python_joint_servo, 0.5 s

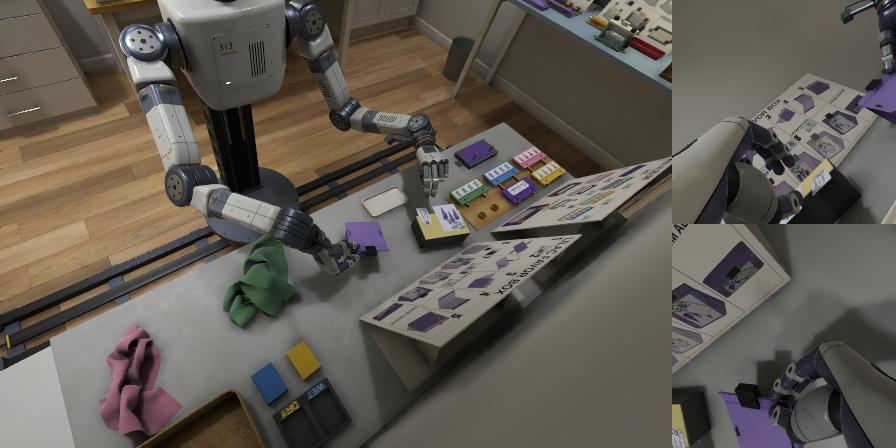R joints 57 9 -32 63 58 -82 96, 695 6 75, -6 92 -38, 48 -30 -83, 0, tips 16 38 124, 24 52 125, 7 51 124, -10 43 56, -22 42 51. L joints 17 20 13 96 78 -49 -62, 654 291 90, 73 -31 -61, -47 43 -77, 24, tips 15 -27 124, 23 -67 125, 6 -67 126, -10 -40 66, -22 -39 60. Torso joints 583. Base. Camera 964 -326 802, -41 38 -83, 55 83 11
right.servo_j([0.996, 0.152, -0.561, 1.093, 1.004, -1.424, 1.683])
right.gripper.move(0.000)
right.move_thumb(0.016, 0.038, 0.124)
right.move_index(0.024, 0.052, 0.125)
right.move_middle(0.007, 0.051, 0.124)
right.move_ring(-0.010, 0.043, 0.056)
right.move_little(-0.022, 0.042, 0.051)
left.servo_j([0.303, 0.341, 0.233, 1.670, 1.358, -0.862, -1.075])
left.gripper.move(0.024)
left.move_thumb(0.015, -0.027, 0.124)
left.move_index(0.023, -0.067, 0.125)
left.move_middle(0.006, -0.067, 0.126)
left.move_ring(-0.010, -0.040, 0.066)
left.move_little(-0.022, -0.039, 0.060)
torso.move(0.583)
base.move(0.000, 0.000, 0.000)

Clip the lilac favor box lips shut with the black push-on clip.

right.servo_j([0.980, 0.129, -0.479, 0.960, 1.090, -1.456, 1.770])
right.move_thumb(0.019, 0.050, 0.119)
right.move_index(0.022, 0.046, 0.123)
right.move_middle(0.005, 0.046, 0.122)
right.move_ring(-0.011, 0.042, 0.056)
right.move_little(-0.021, 0.041, 0.052)
left.servo_j([0.298, 0.255, 0.346, 1.513, 1.495, -0.748, -1.210])
left.move_index(0.023, -0.066, 0.125)
left.move_middle(0.006, -0.066, 0.126)
left.move_little(-0.021, -0.039, 0.060)
